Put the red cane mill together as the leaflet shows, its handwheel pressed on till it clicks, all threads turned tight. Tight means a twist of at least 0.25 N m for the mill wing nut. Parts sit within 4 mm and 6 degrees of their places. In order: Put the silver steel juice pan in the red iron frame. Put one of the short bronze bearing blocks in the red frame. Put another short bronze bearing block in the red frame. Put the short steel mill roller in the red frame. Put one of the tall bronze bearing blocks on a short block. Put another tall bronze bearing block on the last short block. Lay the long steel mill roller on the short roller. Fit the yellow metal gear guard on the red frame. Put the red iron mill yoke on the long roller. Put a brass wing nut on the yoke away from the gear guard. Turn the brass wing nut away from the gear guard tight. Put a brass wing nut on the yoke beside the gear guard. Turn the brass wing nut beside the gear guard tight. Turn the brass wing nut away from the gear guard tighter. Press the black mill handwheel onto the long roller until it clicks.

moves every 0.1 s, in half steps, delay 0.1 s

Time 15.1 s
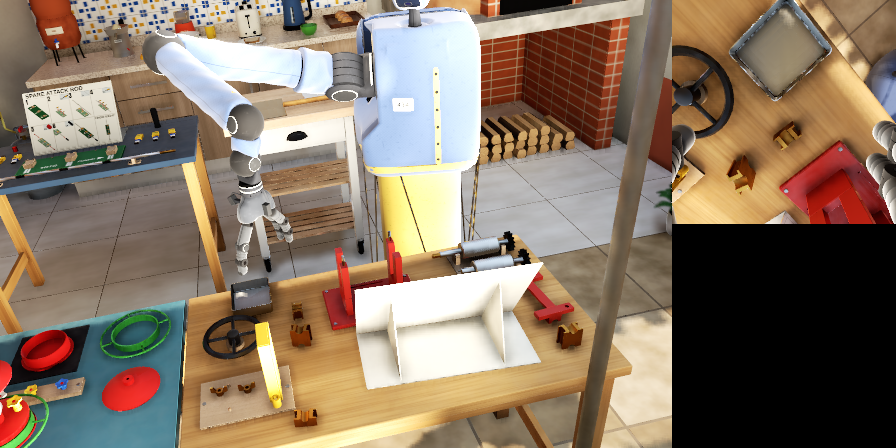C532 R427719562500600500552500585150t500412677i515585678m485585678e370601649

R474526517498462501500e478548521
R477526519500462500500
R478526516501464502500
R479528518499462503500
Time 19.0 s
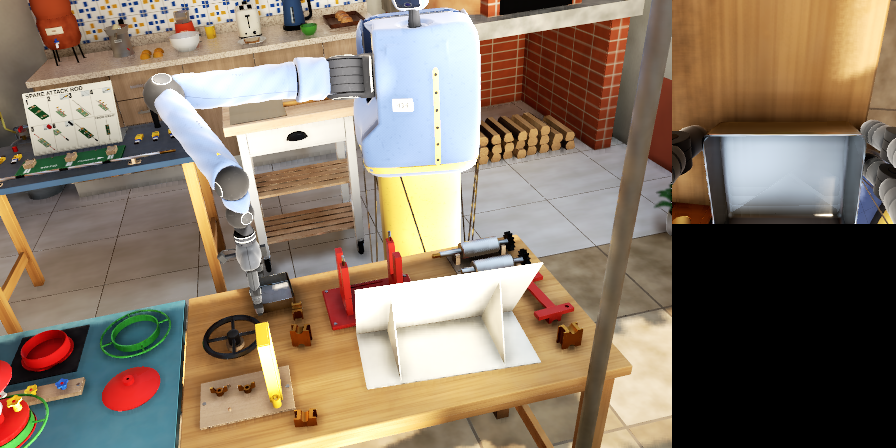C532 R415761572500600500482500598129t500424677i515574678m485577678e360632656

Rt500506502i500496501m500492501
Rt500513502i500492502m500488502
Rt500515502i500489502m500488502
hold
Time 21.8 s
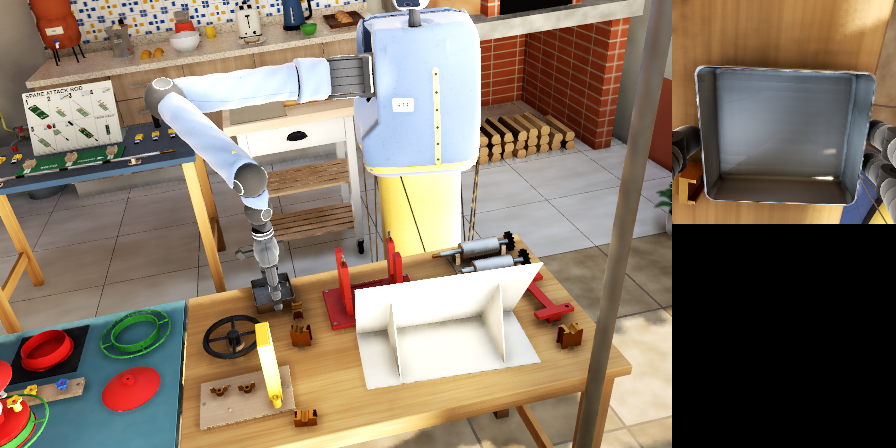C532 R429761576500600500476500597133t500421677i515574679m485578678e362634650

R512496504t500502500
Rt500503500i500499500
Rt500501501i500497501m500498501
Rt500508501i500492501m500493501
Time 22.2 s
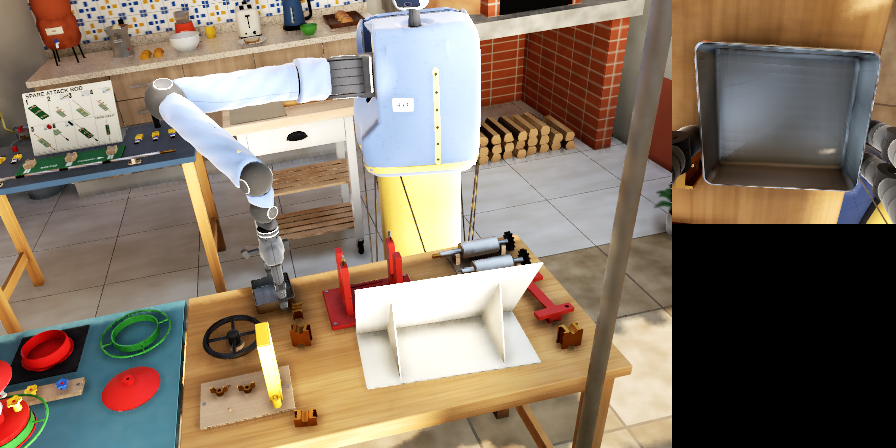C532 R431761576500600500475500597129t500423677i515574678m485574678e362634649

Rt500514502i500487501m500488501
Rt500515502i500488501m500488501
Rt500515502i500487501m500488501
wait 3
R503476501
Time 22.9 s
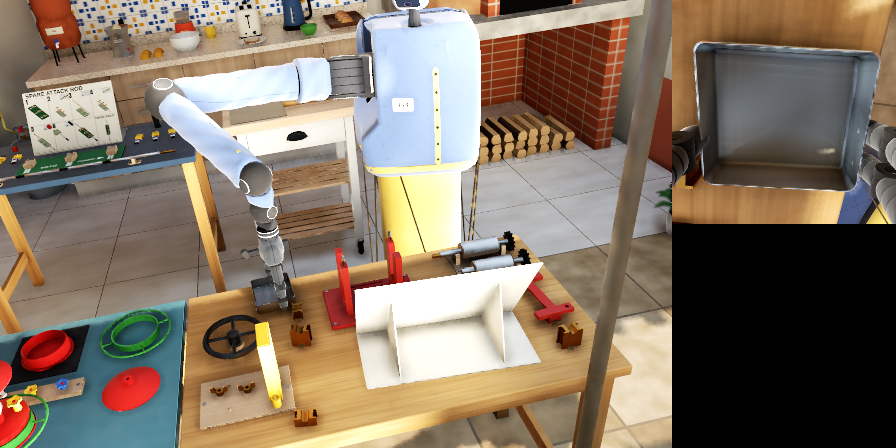C532 R431761576500600500475500597125t500424677i515572678m485572678e362634649

R508452504
R519426512e498474513
R533408520e501468510
R543404525e503464508
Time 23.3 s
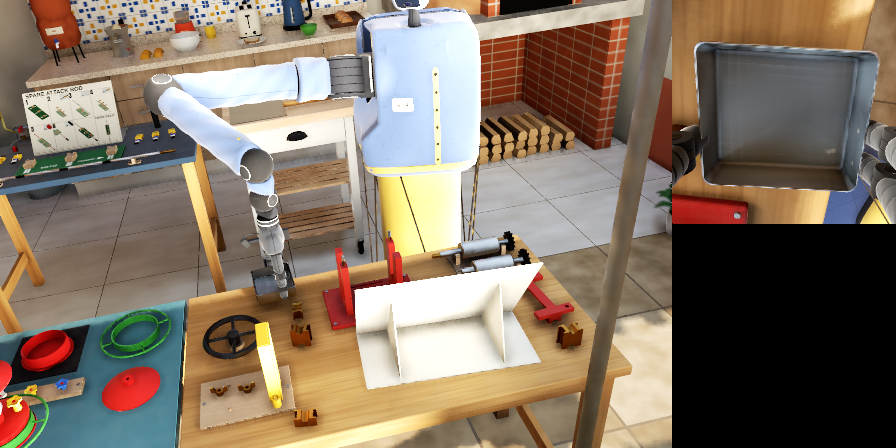C532 R434747578500600499475501597125t500424677i515571678m485572678e362629652

R550408527
R557414529
R564418531
R569424533502502499500
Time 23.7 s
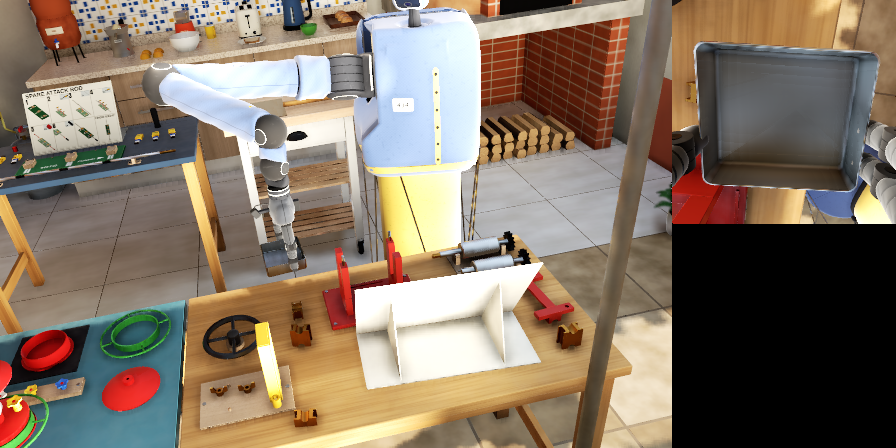C532 R445729584500600499475501597125t500424677i515571678m485572678e364621651

R573428534e519454476
R580436534502502499500
R587444531502504499500e533448456
R591464530e548428449
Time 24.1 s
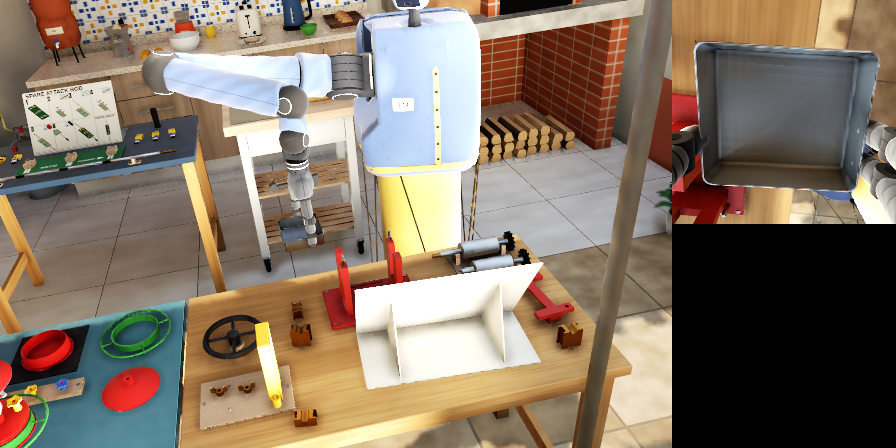C532 R461716591500600499478501598125t500424677i515571678m485572678e369610643

R590482526502502499500e558410448
R586504523502504499500e557432440
R579520519e550470436
R553524511501502497500
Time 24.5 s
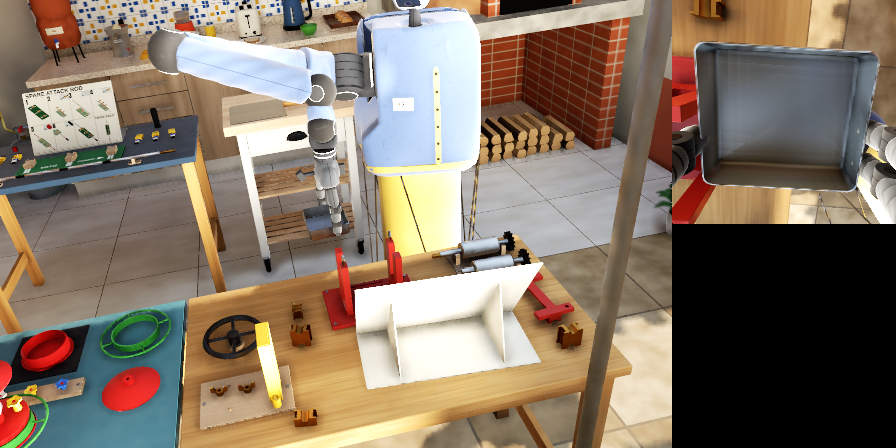C532 R478717596499600500480500598125t500424677i515571678m485572678e383595629

R527516505
R512510504
R512508504
R513508502e507500491
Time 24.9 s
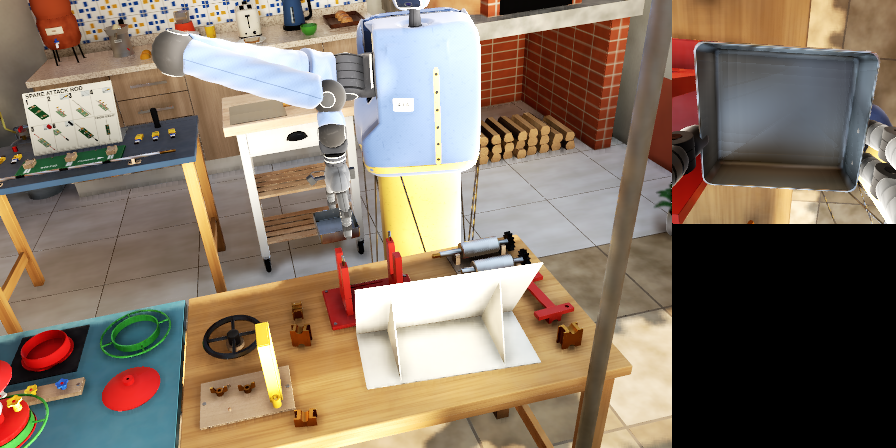C532 R482720597500600500481500598125t500424677i515571678m485572678e385596624

R515508501e509496490
R520510502e524470490
R523512505500498500500e554418490
R518508504e578376500
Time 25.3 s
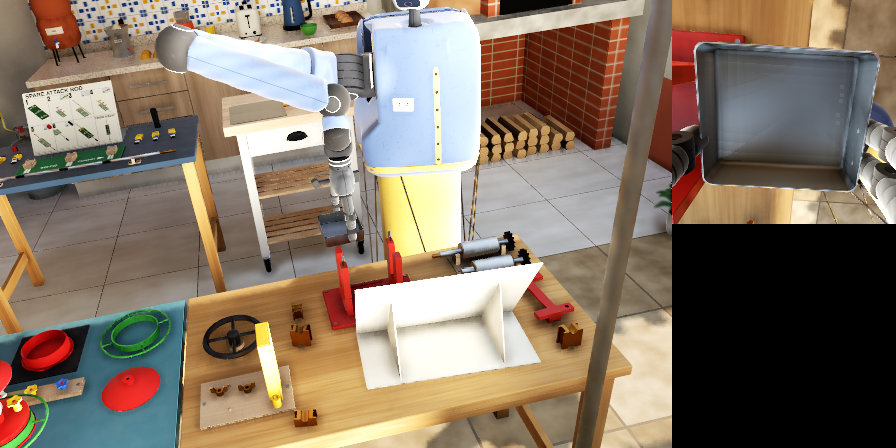C532 R486723597500600500480500598125t500424677i515571678m485572678e393587620

R507504502500502500500e575382510
R503504501e546432509
R505506502e519480500
R511514502e514502485
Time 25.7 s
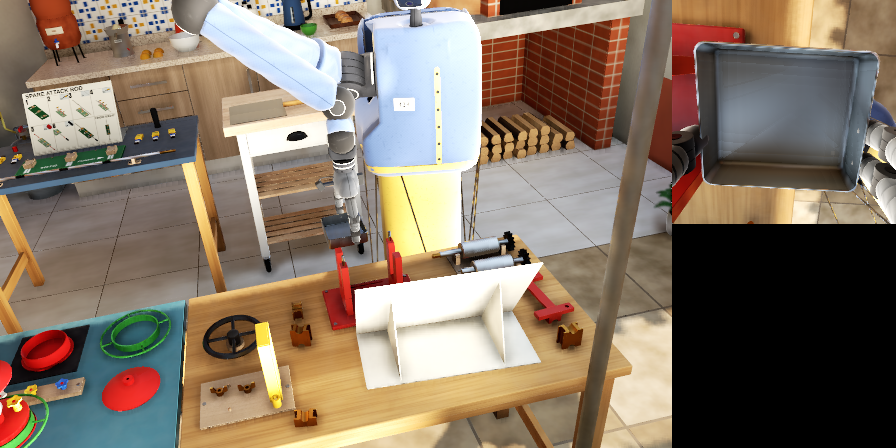C532 R487725597500600500481499598125t500424677i515571678m485572678e406570620

R526540502498502501500e528522448
R540568501
R542576498e517586416
R532560493e483604440
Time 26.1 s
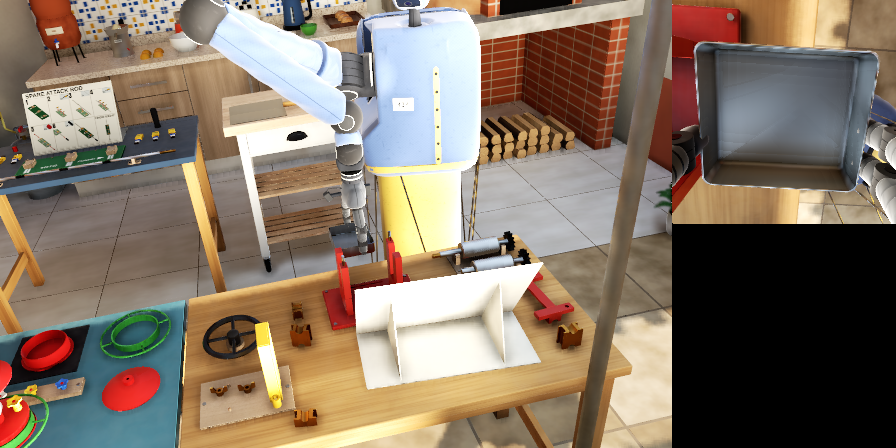C532 R493738596499600500482500598125t500424677i515571678m485572678e413579605

R515536495e470584470
R508516497e476554487
Re485526499
hold
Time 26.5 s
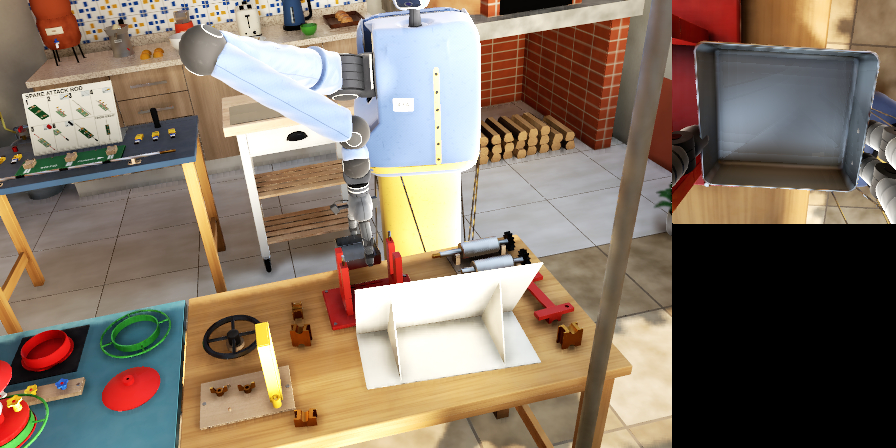C532 R495743595500600500482500598125t500424677i515571678m485572678e410591600

hold
R502498499
hold
hold
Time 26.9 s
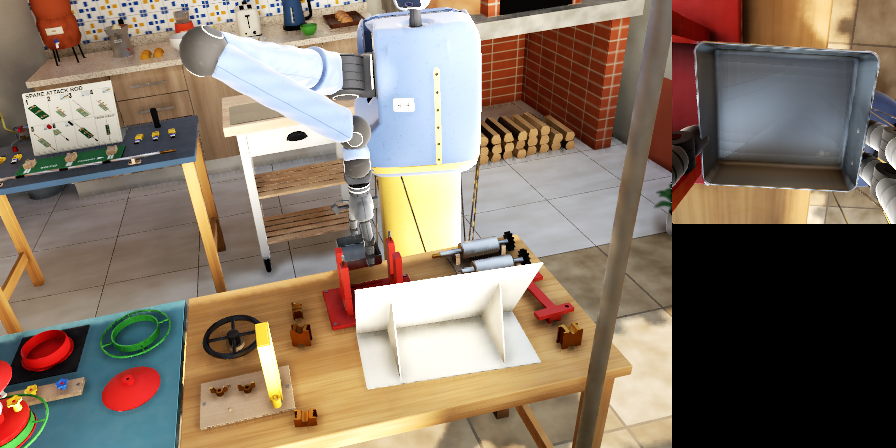C532 R495743595500600500482500598125t500424677i515571678m485572678e410591600

hold
hold
hold
R505498483e483524500
R508498463e475544496
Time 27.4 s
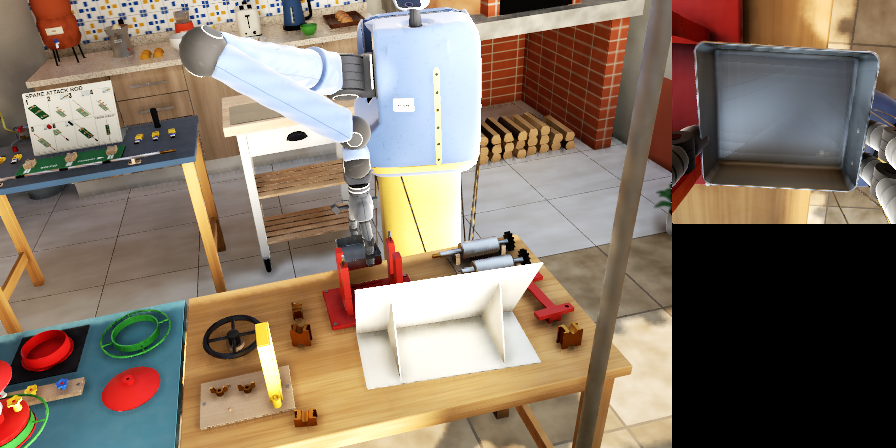C532 R496743594500600500482500598125t500424677i515571678m485572678e409593600

R512498443e472560493
R515496429e475574488
R518494418e486564484
R519496415e506532481
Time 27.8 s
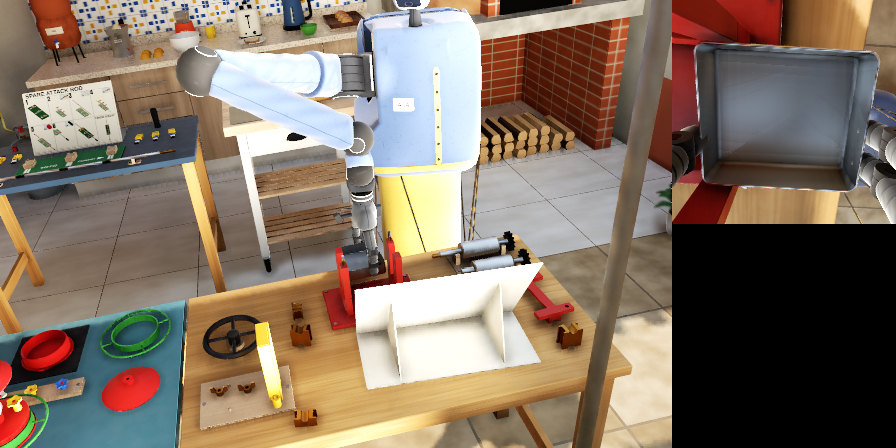C532 R498743579500600501482499598125t500424677i515571678m485572678e405606597

R520500419
R519504428
R512514445
R508524468
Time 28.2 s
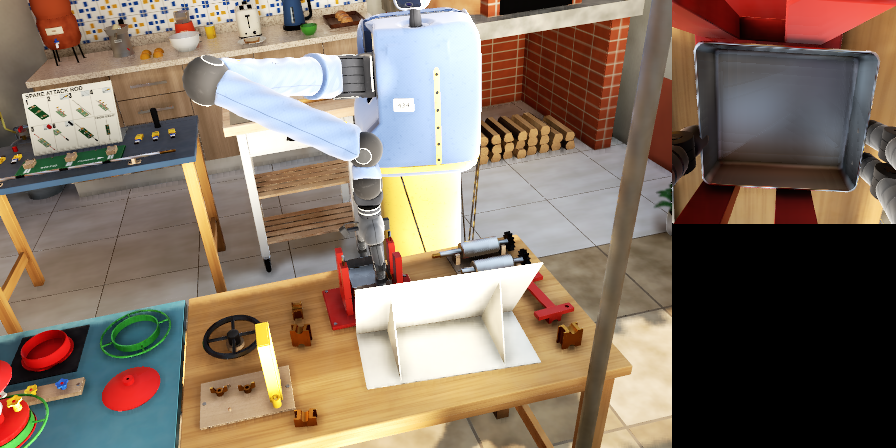C532 R502745563500600501482499598125t500424677i515571678m485572678e411608592

R504528486
R502528495
R504524499e502516493
R503520501e501512496
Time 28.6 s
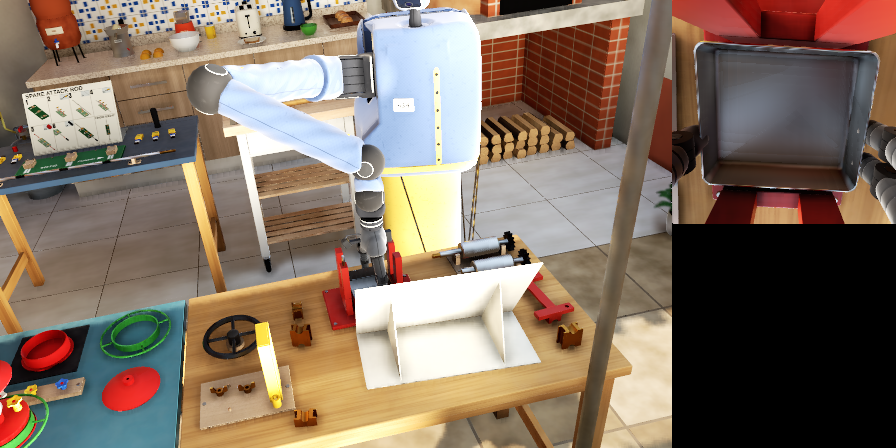C532 R502752561500600500482500598125t500424677i515571678m485572678e412613589

R503510501
hold
hold
hold
hold
